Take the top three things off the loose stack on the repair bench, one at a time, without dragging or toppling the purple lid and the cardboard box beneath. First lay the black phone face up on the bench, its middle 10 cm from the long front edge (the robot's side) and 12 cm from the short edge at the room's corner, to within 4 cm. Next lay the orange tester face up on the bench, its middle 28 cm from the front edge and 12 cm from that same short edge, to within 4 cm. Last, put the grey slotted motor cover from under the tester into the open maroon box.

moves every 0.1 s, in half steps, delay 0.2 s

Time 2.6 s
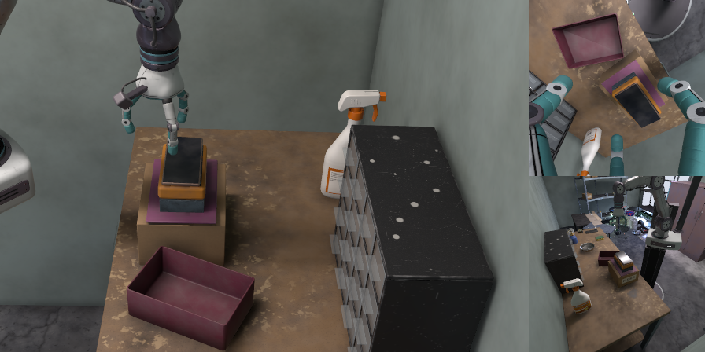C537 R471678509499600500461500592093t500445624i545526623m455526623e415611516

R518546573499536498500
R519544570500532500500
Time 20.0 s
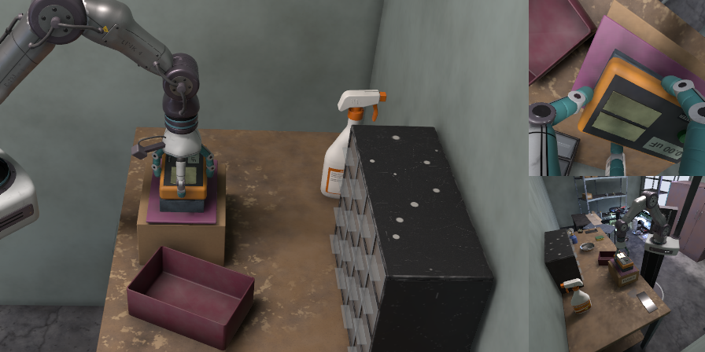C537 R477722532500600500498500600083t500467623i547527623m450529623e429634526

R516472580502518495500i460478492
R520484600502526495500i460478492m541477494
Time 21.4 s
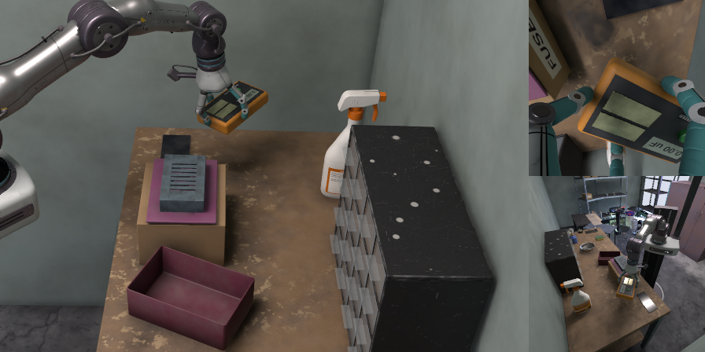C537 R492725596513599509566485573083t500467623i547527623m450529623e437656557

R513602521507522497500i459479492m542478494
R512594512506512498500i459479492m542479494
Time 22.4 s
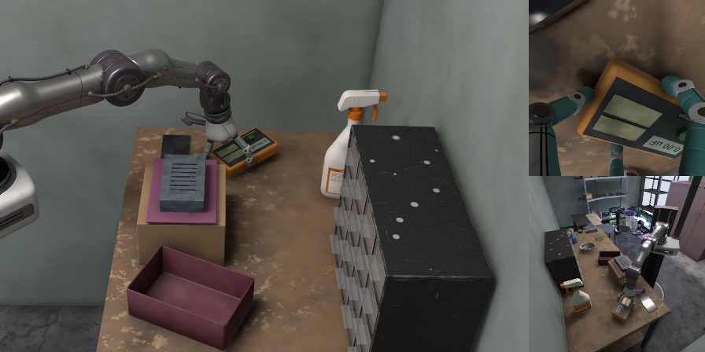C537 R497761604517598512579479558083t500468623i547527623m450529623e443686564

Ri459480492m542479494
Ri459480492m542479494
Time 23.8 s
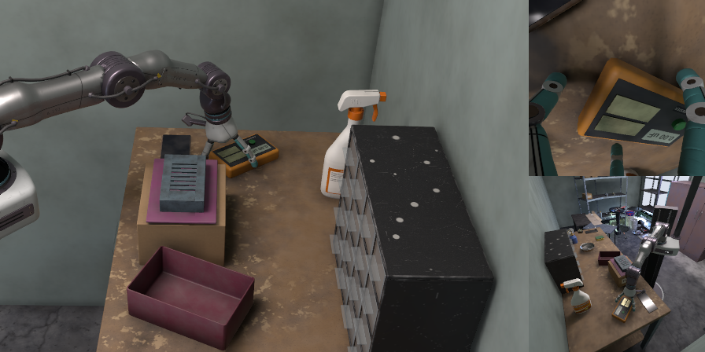C537 R497759604517598512579479558119t500436624i560535623m440535623e443686564

R479402491494486502500
R477398486493478503500
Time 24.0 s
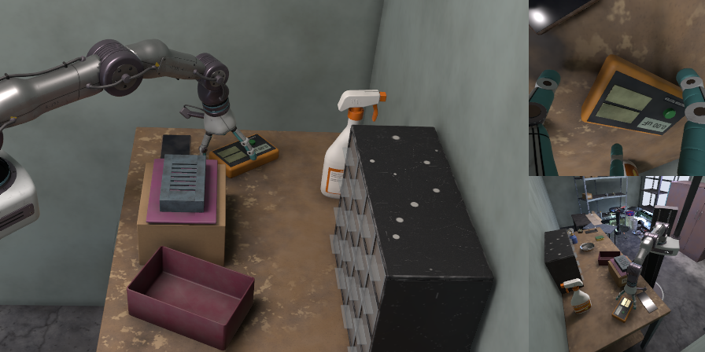C537 R495753604517598513578479558119t500433623i560535623m440535623e442678564

R476400473492472501500
R475406461490468502500
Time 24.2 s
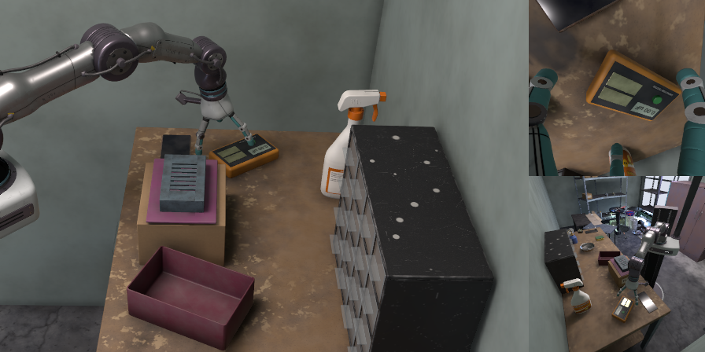C537 R493743603516598512576480562119t500431623i560535623m441534623e440670563

R473420442491468504500
R474438428491466504500
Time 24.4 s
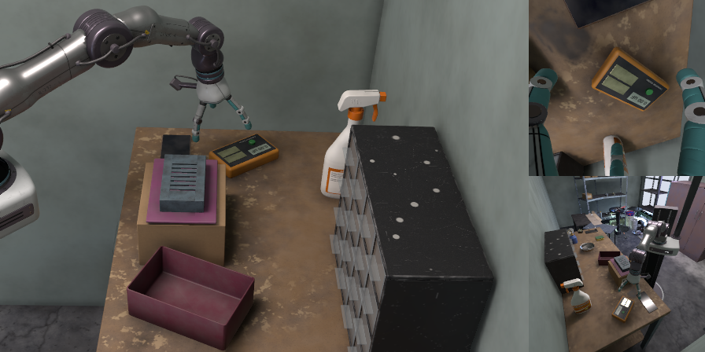C537 R491732601515598511569482570119t500431623i560535623m441534623e437662561

R477460414491466504500
R480478406489466505500
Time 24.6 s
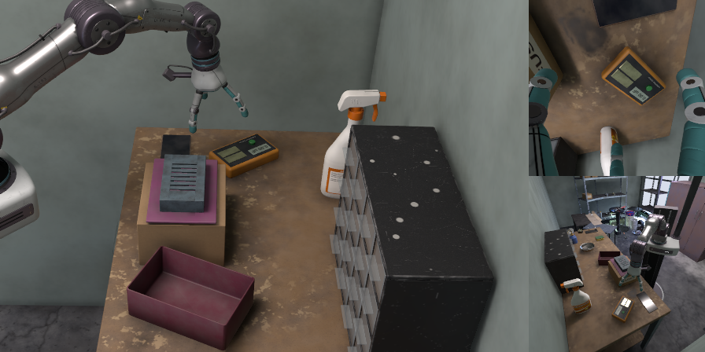C537 R488723596513599509560485579119t500431623i560535623m441534623e435654558

R483492403492466506500
R484500400492464506500
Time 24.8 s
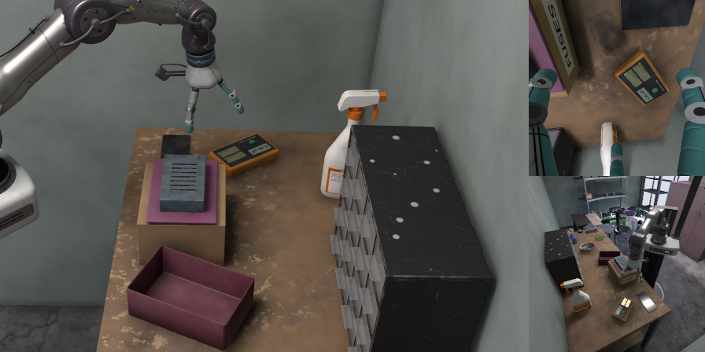C537 R486718587511599507549489586119t500431623i560535623m441534623e432646553

R485504398492464506500
R484504394492466508500
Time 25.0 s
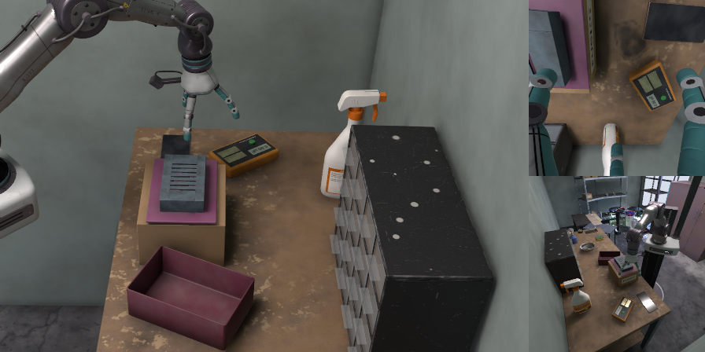C537 R484717577509600505538492592119t500431623i560535623m441534623e431642547

R482502395494468507500
R483502399496472506500
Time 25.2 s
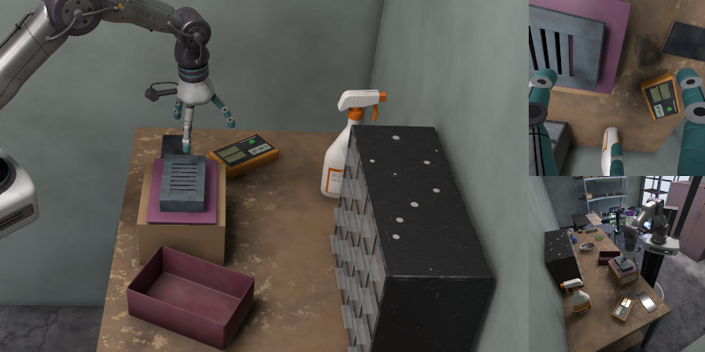C537 R482717564506600502522496597119t500431623i560535623m441534623e429637540

R486502410498476505500
R488502425498482505500
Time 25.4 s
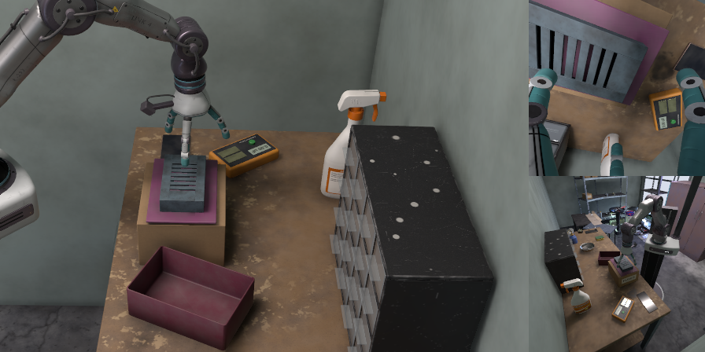C537 R480717556504600501514498599119t500431623i560535623m441534623e428635537

R491502443499488503500
R494502461499492503500
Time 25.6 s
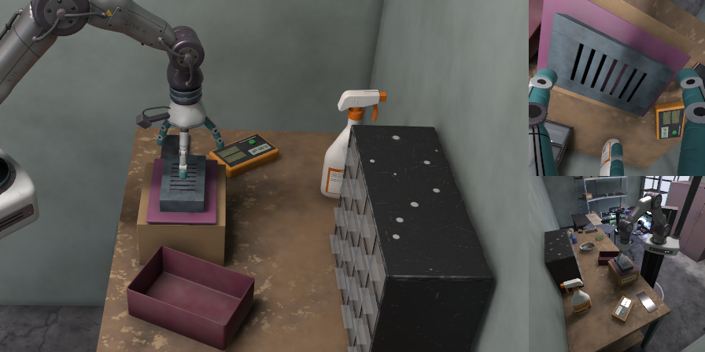C537 R478717546502600501505499600119t500431623i560535623m441534623e428634532

hold
R500500494
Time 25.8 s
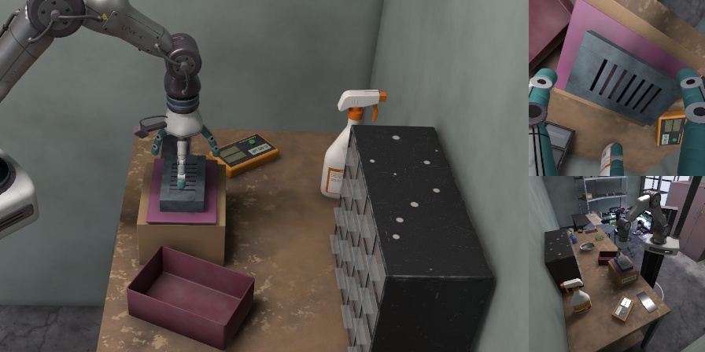C537 R477718540501600500500500600119t500431623i560535623m441534623e427633529

hold
hold
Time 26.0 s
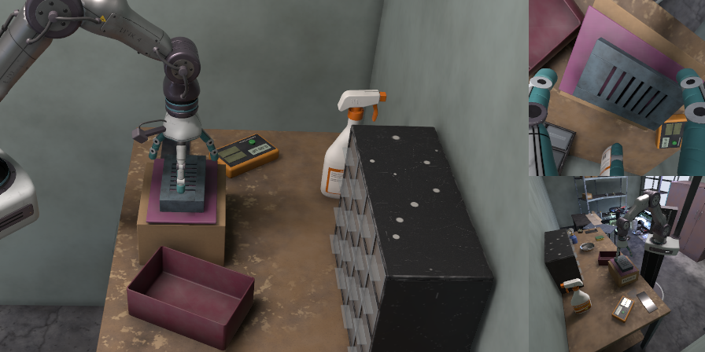C537 R477718537500600500498500600119t500431623i560535623m441534623e427633528

R500516500t500502500i499499500m501499500
R500534500t500506502i493496503m507496503
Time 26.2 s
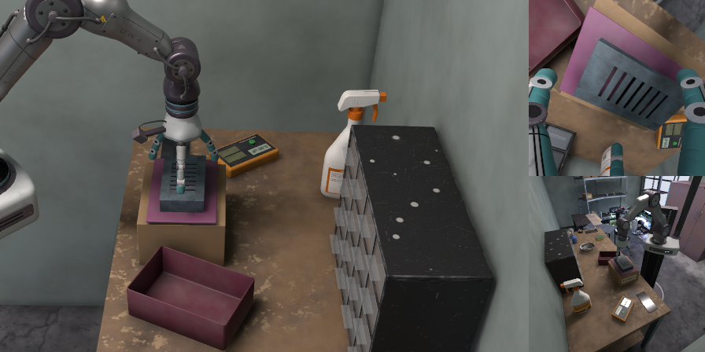C537 R477718537500600500498500600119t500431623i560535623m441534623e427632528

R500544500t500501500i499499500m501500500
R500546500t500506502i492496503m507496503
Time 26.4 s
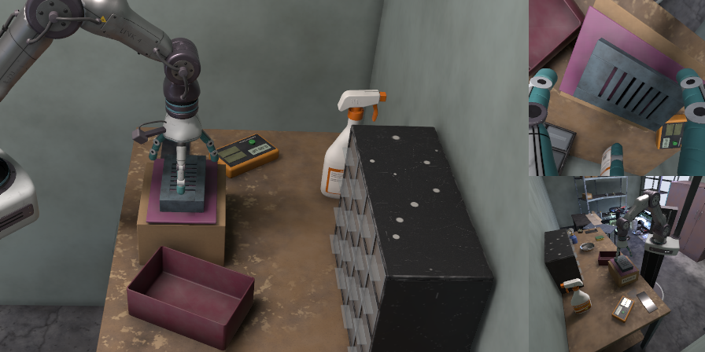C537 R477719537500600500498500600119t500431623i559534623m441534623e428633528

R500540500t500510502i486492503m513492503
R500526500t500498499i502501498m498501498
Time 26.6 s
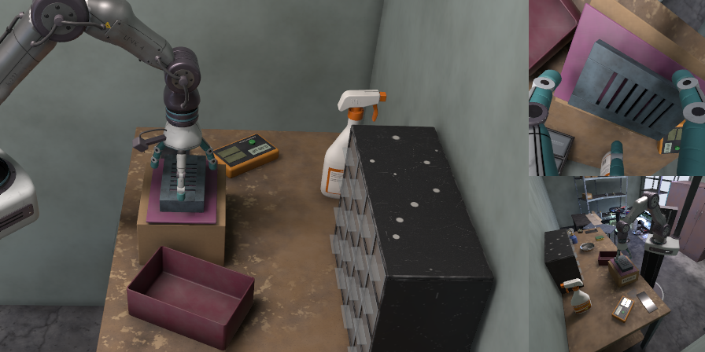C537 R477724537500600500498500600117t500435624i556532625m444532625e429634529

R499512498t500495498m494503497
hold
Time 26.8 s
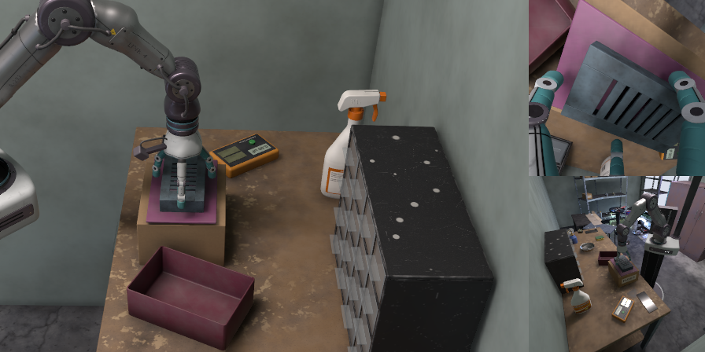C537 R477728537500600500498500600108t500438625i552530626m448530626e431636529

R499500498
hold
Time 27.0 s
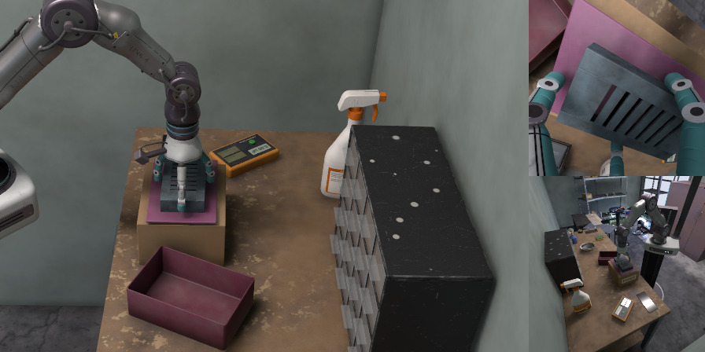C537 R477730537500600500498500600112t500436624i553531625m447531625e432637529

Rt500505500i496497500m504498500
Rt500507500
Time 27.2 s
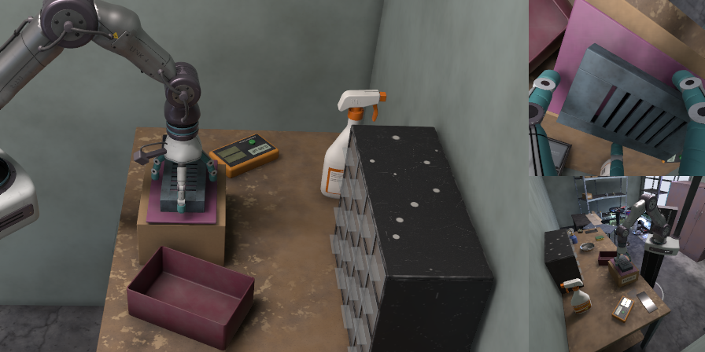C537 R477730537500600500498500600119t500434623i557533623m443533623e432637529

Ri495497500m504498500
Rt500503500i496498500m504498500
Rt500502500i496498500m504498500
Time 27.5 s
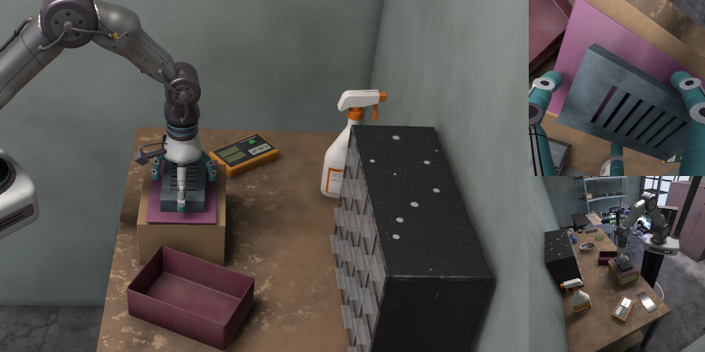C537 R477730537500600500498500600112t500438623i554531623m446531623e432637529

Ri496498500m504498500
Rt500502500i496498500m504498500
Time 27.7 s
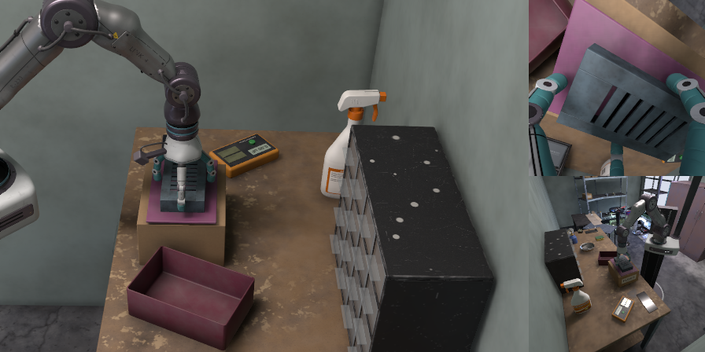C537 R477730537500600500498500600105t500441623i551529623m448530623e432637529

Rt500503500i496497500m504498500
Rt500503500i496497500m504498500
Rt500503500i500500501m499500500
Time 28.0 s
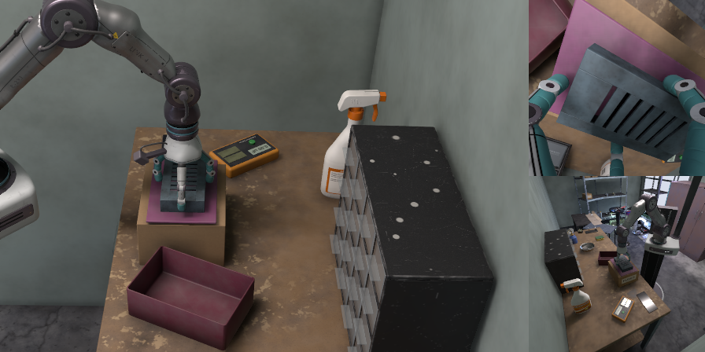C537 R477730537500600500498500600100t500442623i548528623m451528623e432637529

Rt500503500i501500500
Rt500504500
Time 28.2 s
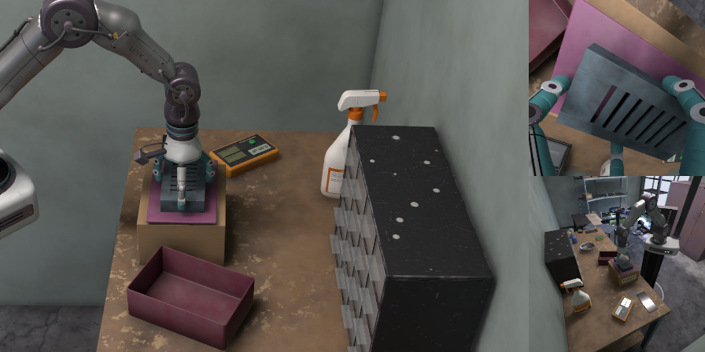C537 R477730537500600500498500600097t500444623i547527623m452528623e432637529

hold
Ri495497501m505497501
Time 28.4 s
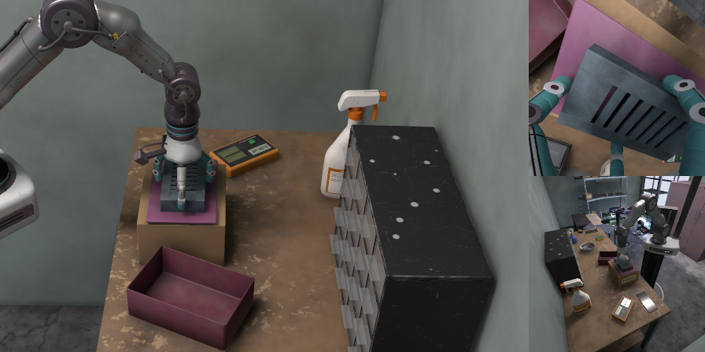C537 R477730537500600500498500600098t500446623i548528623m451528623e432637529

Rt500507501i487493501m513492501
Rt500513500i480488500m521488500
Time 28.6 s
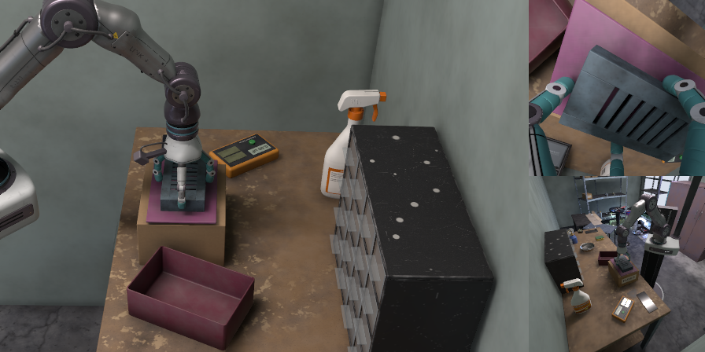C537 R477730537500600500498500600097t500448623i548528623m451529623e432637529

R499496498t500513500i480489500
R501484493
R503470481500498500500m520489500
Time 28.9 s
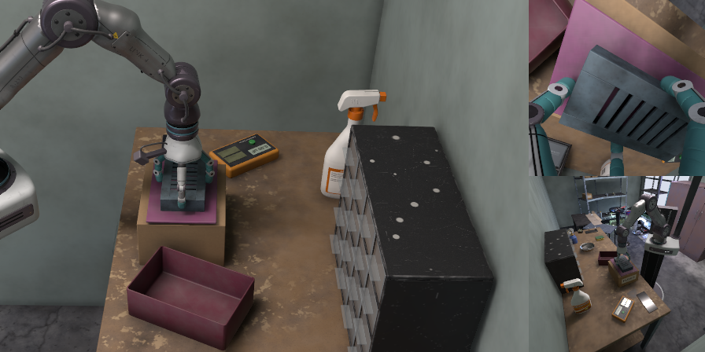C537 R477730537500600500498500600092t500450624i546527623m453527623e432637529

R508470458500486500500
R512480436500472500500
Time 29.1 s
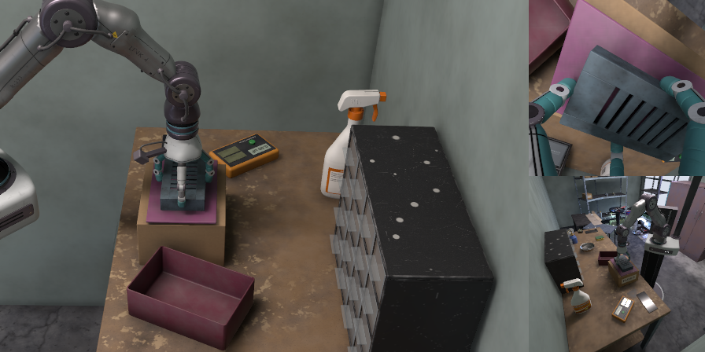C537 R477728536500600500498500600092t500450624i546527623m453527623e431636528

R514488431500466500500
R513496434500466500500
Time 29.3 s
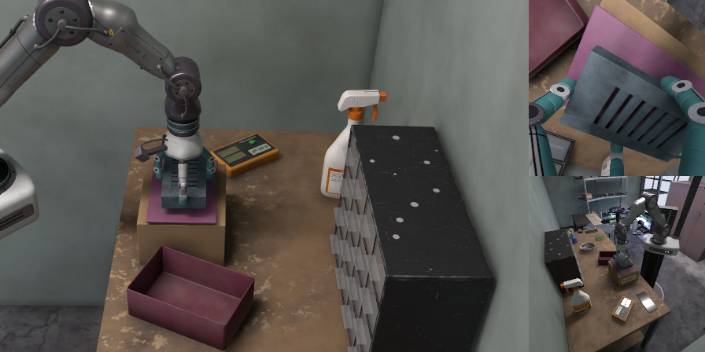C537 R478725533500600500494500600092t500450624i546527623m453527623e431635527

R511500439500466500500
R511500443500464500500
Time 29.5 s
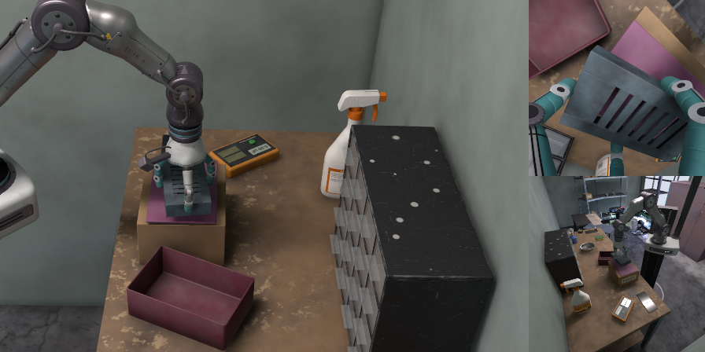C537 R480724525500600500481500598092t500450624i546527623m453527623e431635523

R510498446500464500500
R510500446500464500500
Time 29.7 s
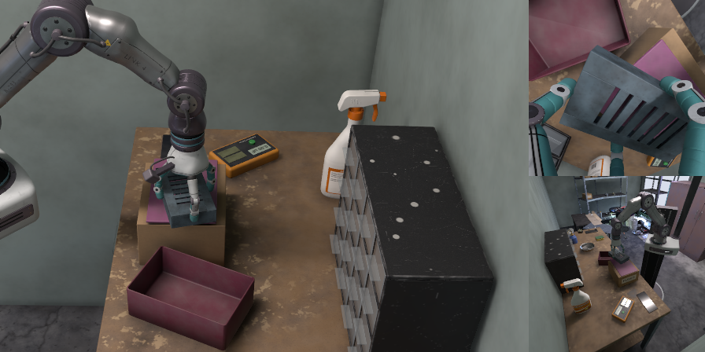C537 R481724518500600500469500595092t500450624i546527623m453527623e432636520

R511500448499466498500
R511502448499466498500
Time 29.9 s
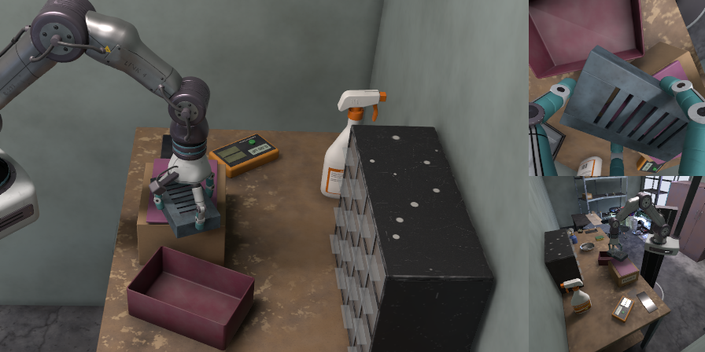C537 R482724513500600500456500590092t500450624i546527623m453527623e433637517

R510504446500464500500
R512508445500464500500
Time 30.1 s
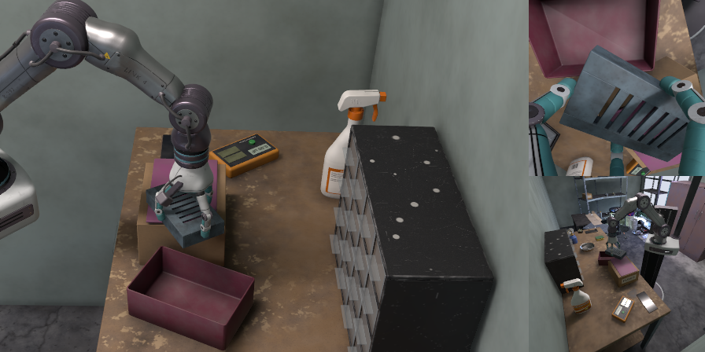C537 R484724507500600500445500583092t500450624i546527623m453527623e434638514

R511516443500464500500
R511524443500466500500
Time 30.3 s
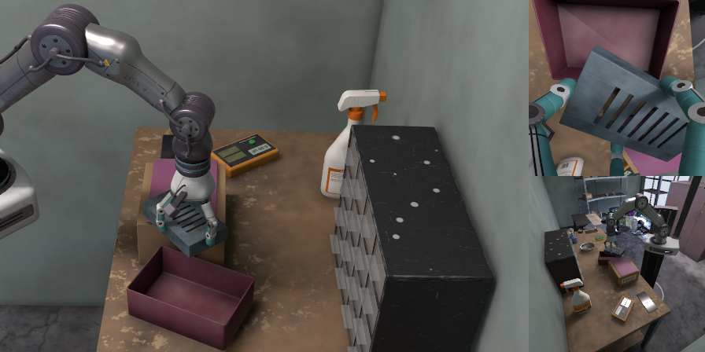C537 R485724501500600500434500575092t500450624i546527623m453527623e435640511

R510536452499468498500
R508544462499472498500
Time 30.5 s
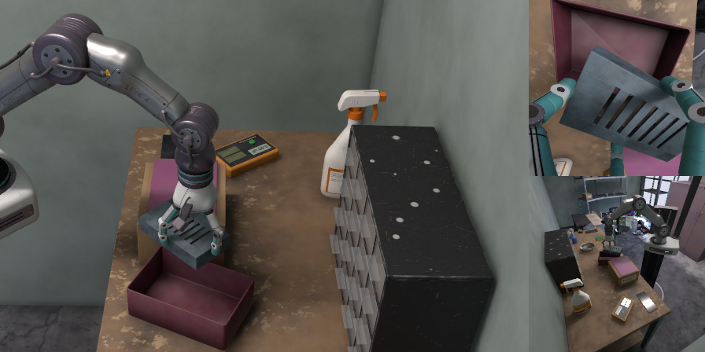C537 R486726495500600500425500566092t500450624i546527623m453527623e436642507

R504540479500482500500
R502530490
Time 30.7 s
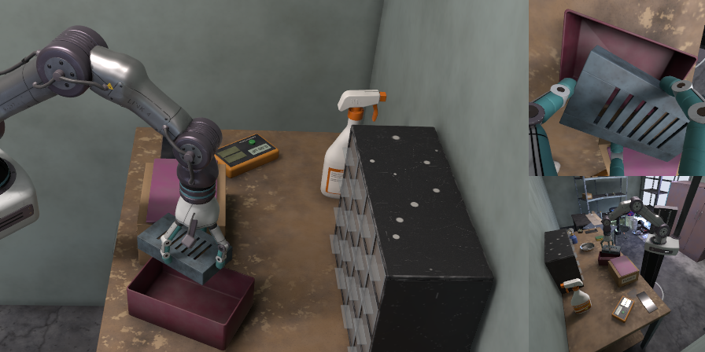C537 R487730489500600500417500556092t500450624i546527623m453527623e438646504

R500516500
hold
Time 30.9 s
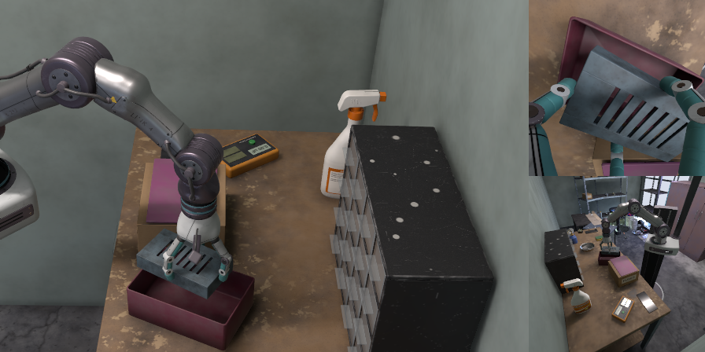C537 R488735486500600500413500550092t500450624i546527623m453527623e440649502

hold
R498500501
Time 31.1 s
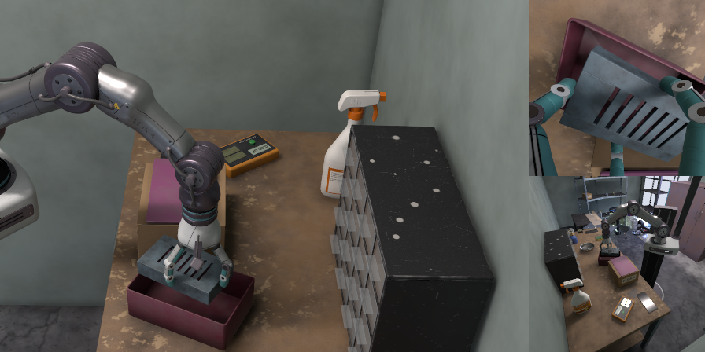C537 R488737486500600500413500549092t500450624i546527623m453527623e441650502

R501502502
R503514507500498500500
